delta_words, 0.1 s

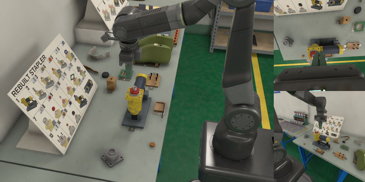R -25 663 931, 0 100 0, 18 0 98, 3. Base. Camera 1673, 0 62 78, 100 -1 0

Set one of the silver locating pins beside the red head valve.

R left 9 down 21 near 24 cw 1 close 3
